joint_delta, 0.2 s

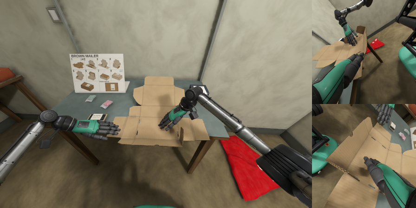R joints 54 28 -49 88 63 -90 -42, 500 -107 824, -2 -34 -94, 8 94 -34, 32, tips 56 104 74, 27 144 97, 5 157 97, -18 145 97, -40 123 85. L joints 4 47 7 103 88 -83 -67, 411 307 816, 4 -10 -99, -28 95 -11, 30, tips 55 -104 75, 27 -143 97, 5 -153 102, -18 -145 97, -39 -121 88. Torso joints 239. Base. Camera 143 3 1299, 75 4 -66, 4 -100 -1

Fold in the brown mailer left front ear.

R500494488489489499500498t500500500i501500499m499496505r500500500l500500500 L333476614604489522516501t500500500i500500500m500500500r500501501l500498497 B500500500
